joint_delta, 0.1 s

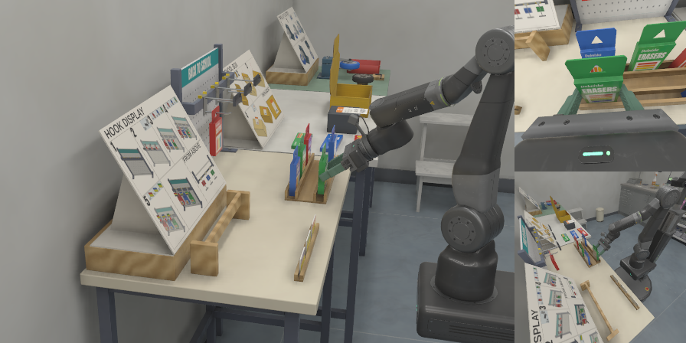R joints 30 4 112 62 28 101, 448 -149 875, 81 2 -59, 3 -100 0, 69. Torso joints 251. Base. Camera 243 1537 1508, 22 -91 -35, -97 -24 1

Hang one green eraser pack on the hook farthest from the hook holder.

R494462464390535631494 B500500500
